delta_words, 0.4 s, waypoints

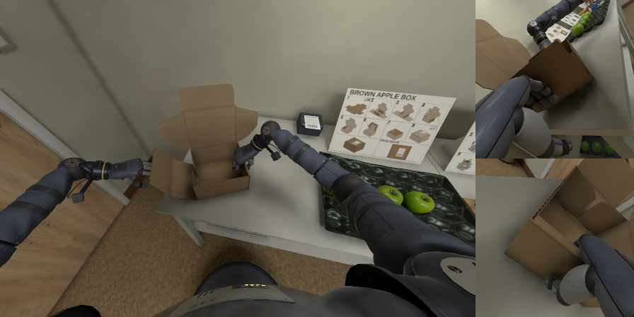R 26 578 416, 0 100 1, -96 1 -27, 3, tips 16 40 121, 22 59 124, 5 59 124, -12 58 121, -27 60 109. L -332 529 327, 40 91 12, -87 42 -26, 62, tips 15 -8 124, 21 -85 125, 4 -85 125, -12 -86 122, -28 -88 110. Camera 608, 0 77 64, 100 0 0

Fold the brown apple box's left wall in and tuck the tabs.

R down 8 tipnear 1 close 3t503530483i498483493m500493496r500495498l500501500 L right 56 up 39 away 16 tipaway 2 cw 2 tipright 6 close 1t500500500i500499500m500500500r500500500
